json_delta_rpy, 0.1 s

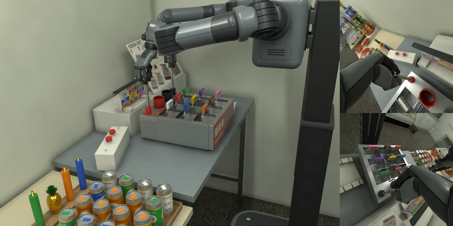R 591 -207 294, 11 -18 -98, -53 82 -21, 7, tips 17 34 124, 25 59 125, 6 56 124, -13 40 66. L 595 62 295, -8 -21 -97, -35 -91 22, 11, tips 16 -36 124, 25 -65 124, 6 -62 124, -13 -40 66. Base. Camera -81 1285 741, 39 -83 -40, -91 -40 -5

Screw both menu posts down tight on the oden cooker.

{"right": {"grip": 0.00}, "left": {"position": {"x": 0.0, "y": -0.3, "z": -0.2}, "rotation": {"roll": 0.0, "pitch": 0.0, "yaw": 0.3}, "grip": 0.04, "thumb": {"thumb_x": -0.1, "thumb_y": -7.5, "thumb_z": -1.9}, "index": {"index_x": 0.1, "index_y": 3.3, "index_z": -0.1}, "middle": {"middle_x": 0.0, "middle_y": 4.1, "middle_z": -1.0}, "ring": {"ring_x": 0.1, "ring_y": 0.0, "ring_z": -1.1}}}
